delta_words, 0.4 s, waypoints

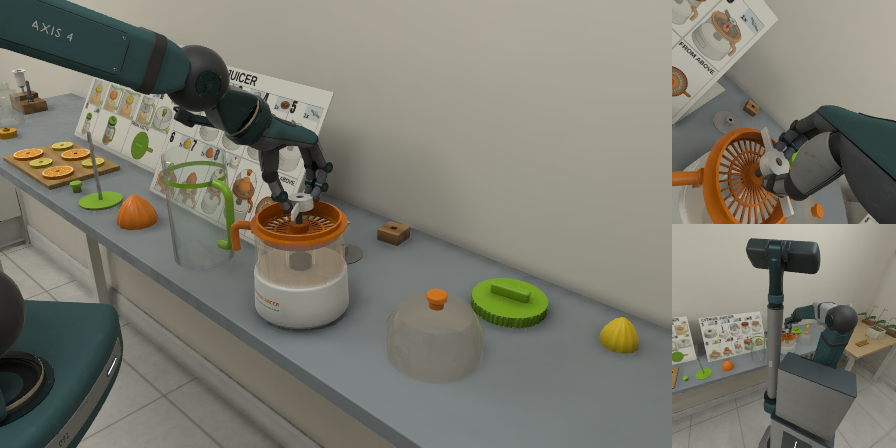R -54 365 837, 16 99 2, 76 -14 63, 29, tips 15 23 124, 24 67 125, 7 66 125. Base. Camera 1398, 0 44 90, 100 1 0

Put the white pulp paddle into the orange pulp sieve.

R down 7 tipaway 0 close 15t502513497i499495500m499493498 B500500500
